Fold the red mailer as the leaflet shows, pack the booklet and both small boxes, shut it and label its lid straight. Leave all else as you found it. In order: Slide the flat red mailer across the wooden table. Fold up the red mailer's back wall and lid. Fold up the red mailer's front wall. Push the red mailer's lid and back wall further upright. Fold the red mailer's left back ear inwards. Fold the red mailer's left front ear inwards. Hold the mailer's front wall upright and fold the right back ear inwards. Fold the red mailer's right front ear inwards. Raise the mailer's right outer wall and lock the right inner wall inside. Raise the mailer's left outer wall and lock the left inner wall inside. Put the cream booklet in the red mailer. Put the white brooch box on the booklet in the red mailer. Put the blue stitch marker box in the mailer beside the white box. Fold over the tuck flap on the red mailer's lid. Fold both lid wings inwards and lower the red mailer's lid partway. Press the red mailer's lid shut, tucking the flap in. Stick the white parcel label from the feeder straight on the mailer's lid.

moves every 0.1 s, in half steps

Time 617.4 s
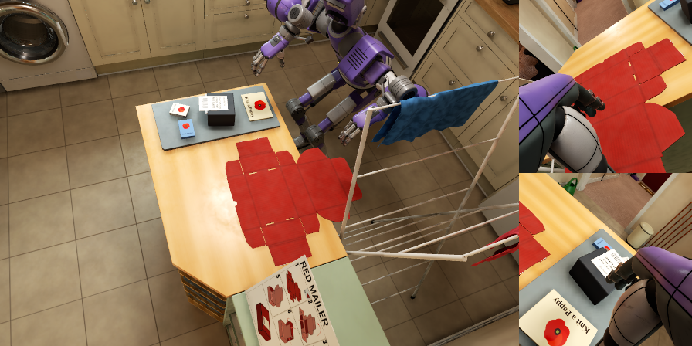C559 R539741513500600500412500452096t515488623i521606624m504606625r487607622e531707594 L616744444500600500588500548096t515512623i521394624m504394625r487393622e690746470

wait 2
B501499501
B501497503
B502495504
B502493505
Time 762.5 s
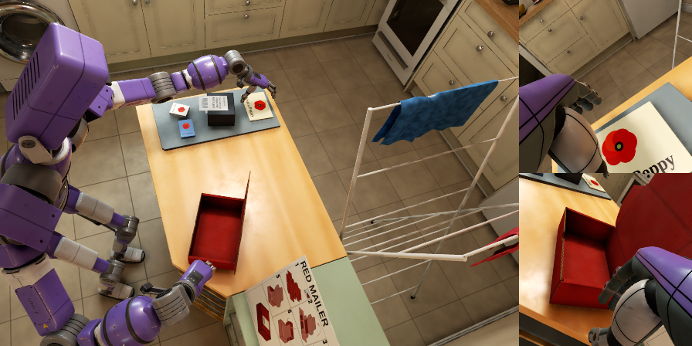C559 R484764315498600509553494585030t515524624i521570625m504570625r488571622e411749271 L532778506502600497404501472096t515521618i521386619m504385620r487384616e440736472

hold
hold
L500500500
hold
L502496500
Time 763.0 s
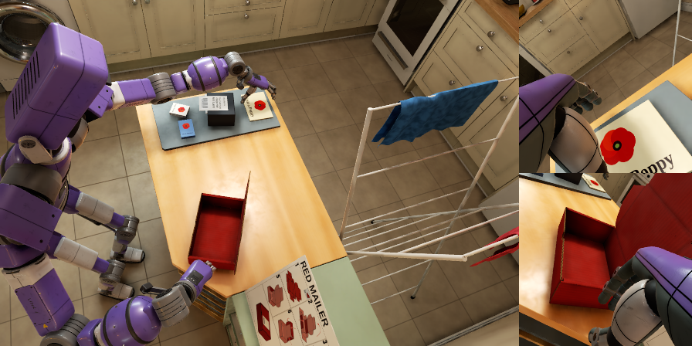C559 R484764315498600509553494585030t515524624i521570625m504570625r488571622e411749271 L532779506502600497404502472096t515521618i521386619m504385620r487384616e440737472

L514468505500498500500
L525448512500496500500
L527482512500494500500
L521530508500494500500
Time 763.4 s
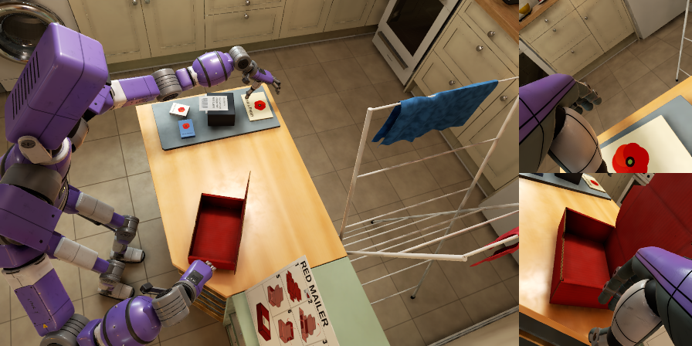C559 R484764314498600509553494585030t515524624i521570625m504570625r488571622e411749271 L536774508502600497405501469096t515521618i521386619m504385620r487384616e445731471

L512538505
L504524502
L500510500
hold
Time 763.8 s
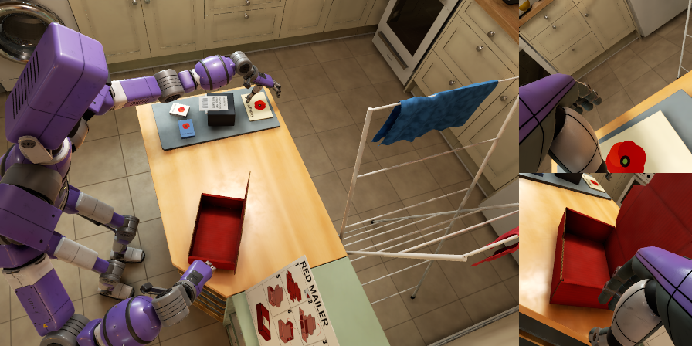C559 R484764315498600509553494585030t515524624i521570625m504570625r488571622e411749271 L537779509503600497405502468096t515521618i521386619m504385620r487384616e448730469

hold
L489468493
L475446484500502500500
L468478481500506500500
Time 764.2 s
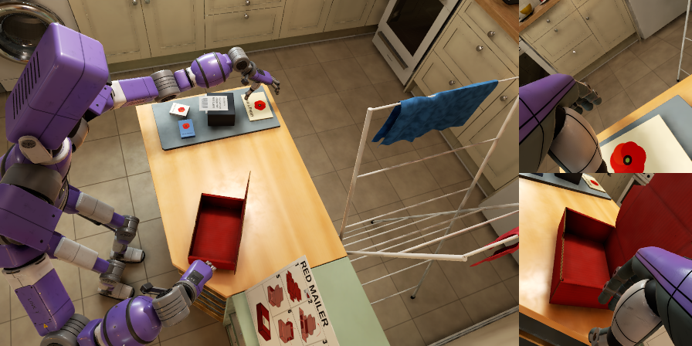C559 R484764315498600509553494585030t515524624i521570625m504570625r488571622e411749271 L534772507503600498405502469096t515521618i521386619m504385620r487384616e443733471

L471526483
L483540488
L496528496500502500500
hold
